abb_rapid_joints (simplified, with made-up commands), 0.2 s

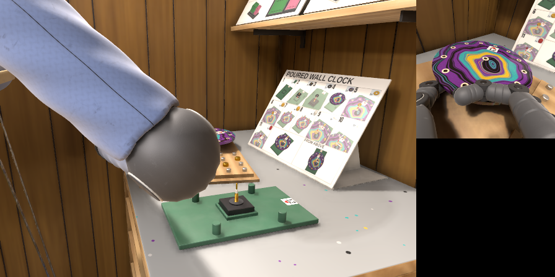R joints 48 22 -107 115 50 -58 119, 633 192 35, 77 46 -44, 55 -83 10, 78, tips 0 -78 175, 15 -25 119, -15 69 178. Torso joints 773. Camera 385 -804 337, 29 92 -27, 95 -30 0
MoveAbsJ [47.6,22.4,-107.0,114.9,50.4,-57.9,118.7], v10, fine, tool0;
g_MoveTo 77.7;
Set_thumb [0.0,-78.4,174.9];
Set_index [15.2,-25.0,119.4];
Set_middle [-15.2,68.7,177.6];
Set_torso [772.8];

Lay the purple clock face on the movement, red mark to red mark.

MoveAbsJ [46.9,21.9,-109.6,113.2,57.9,-51.1,114.1], v60, fine, tool0;
g_MoveTo 76.9;
Set_thumb [0.0,-76.6,175.9];
Set_index [15.2,-25.1,119.4];
Set_middle [-15.2,70.3,177.8];
